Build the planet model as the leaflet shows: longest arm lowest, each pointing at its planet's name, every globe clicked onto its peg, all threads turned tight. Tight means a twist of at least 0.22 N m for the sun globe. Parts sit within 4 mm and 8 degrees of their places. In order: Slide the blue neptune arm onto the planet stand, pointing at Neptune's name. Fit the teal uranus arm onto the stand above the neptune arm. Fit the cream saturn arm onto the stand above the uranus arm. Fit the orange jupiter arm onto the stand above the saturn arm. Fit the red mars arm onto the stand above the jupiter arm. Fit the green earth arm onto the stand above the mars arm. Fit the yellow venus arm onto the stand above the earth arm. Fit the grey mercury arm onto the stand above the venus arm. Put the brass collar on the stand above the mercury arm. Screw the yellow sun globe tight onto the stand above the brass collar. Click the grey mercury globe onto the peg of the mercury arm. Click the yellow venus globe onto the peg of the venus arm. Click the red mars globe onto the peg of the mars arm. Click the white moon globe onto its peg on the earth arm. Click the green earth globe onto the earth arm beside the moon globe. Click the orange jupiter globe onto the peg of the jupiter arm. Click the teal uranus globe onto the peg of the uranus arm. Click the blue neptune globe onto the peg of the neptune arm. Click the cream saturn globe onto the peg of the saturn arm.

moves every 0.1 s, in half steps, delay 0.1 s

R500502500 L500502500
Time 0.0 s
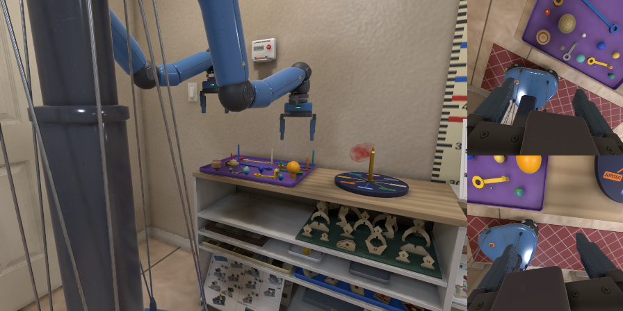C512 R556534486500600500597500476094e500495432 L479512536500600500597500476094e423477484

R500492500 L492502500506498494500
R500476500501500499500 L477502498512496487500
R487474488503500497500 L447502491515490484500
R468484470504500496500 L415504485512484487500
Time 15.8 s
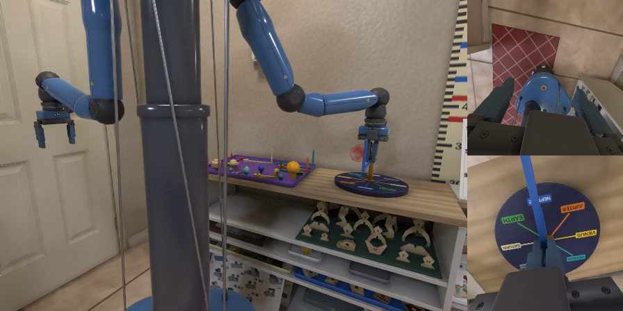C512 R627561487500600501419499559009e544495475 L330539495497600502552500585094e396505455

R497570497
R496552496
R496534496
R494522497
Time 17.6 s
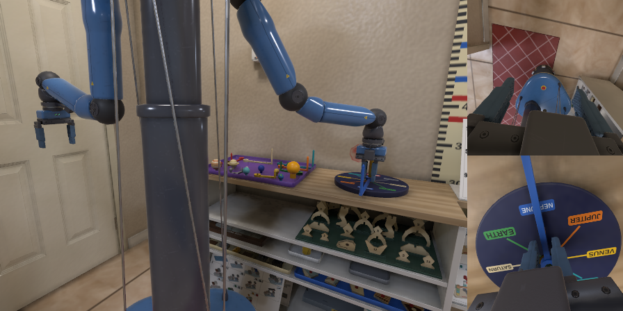C512 R627573487500600501419500559022e546495476 L330539495497600502552500585094e396505455

R496422499
R482438507500492500500
R464466521499482501500
R437488542499468501500
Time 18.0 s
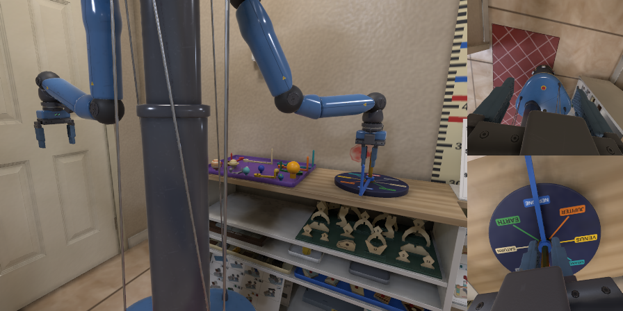C512 R625559489501600500417500555022e542496476 L330539495497600502552500585094e396505455

R416498561500456500500
R405502575500448500500
R404502585501442501500
R407502591501442501500
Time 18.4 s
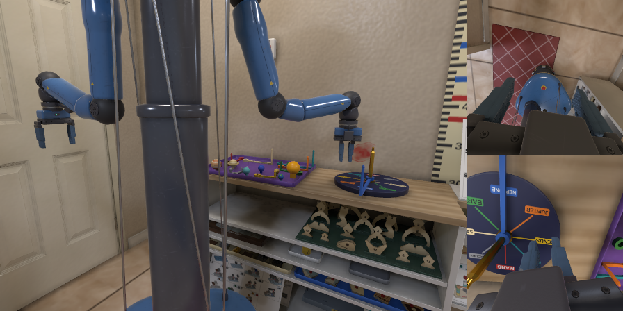C512 R604558507501600500402501517022e525502478 L330539495497600502552500585094e396505455

R411502592501442501500
R417502598501440501500
R423502603501440501500
R429502609501442501500
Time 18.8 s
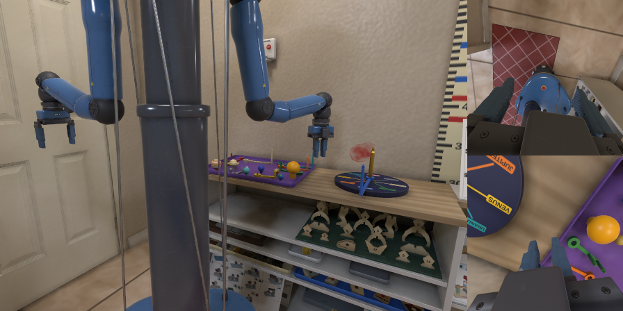C512 R587558528500600500404500472022e517504480 L330539495497600502552500585094e396505455

R434504612501442501500
R440510614501442501500
R444516616503444500500
R453520613503446500500
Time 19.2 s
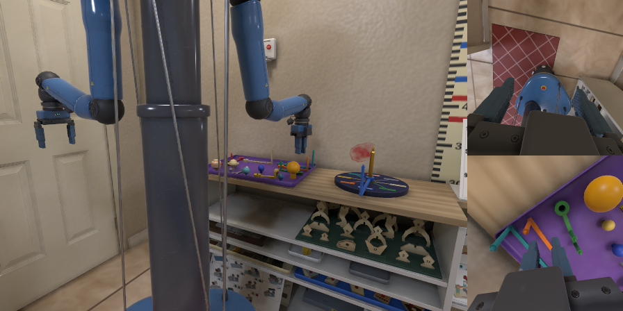C512 R575560550500600500421500438022e518503487 L330539495497600502552500585094e396505455

R462522603500450500500
R473516574500466500500
R484508543503480500500
R492502520503490500500
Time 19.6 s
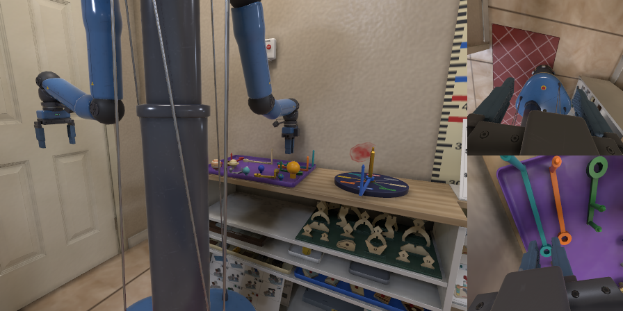C512 R568564571500600499445500416022e521498500 L330539496497600502552500585094e396505455

R495500509501496501500
R497500503
R499500501501498499500
hold
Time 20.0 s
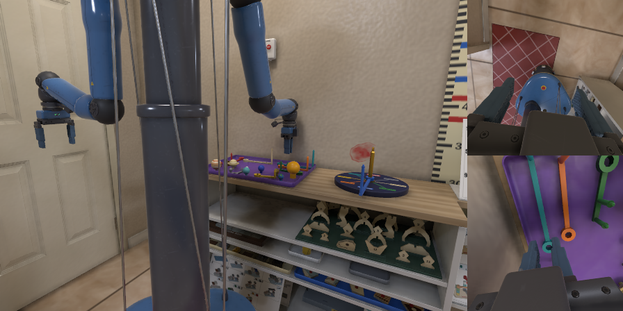C512 R568564573500600500448500415022e522498502 L330539495497600502552500585094e396505455

R497500497500500500500
L497504497
R499508496e522494526 L497512497e508510494
R497520497e522508526 L497526497e508522494
